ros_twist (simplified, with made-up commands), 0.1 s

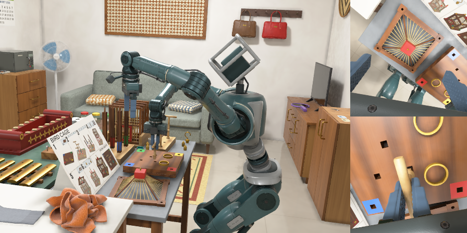R 418 30 118, 0 -1 -100, -100 0 0, 11. L 459 330 362, 0 0 -100, 48 -88 0, 110. Base. Camera 55 1657 689, 16 -96 -24, -98 -17 5

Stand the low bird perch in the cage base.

right_twist: {linear: {x: -0.008, y: -0.005, z: -0.030}, angular: {x: 0.00, y: 0.00, z: 0.00}}
right_gripper: {position: 0.000}
left_twist: {linear: {x: 0.000, y: 0.000, z: 0.000}, angular: {x: 0.00, y: 0.00, z: 0.00}}
left_gripper: {position: 0.110}
cmd_vel: {linear: {x: 0.000, y: 0.000}, angular: {z: 0.00}}
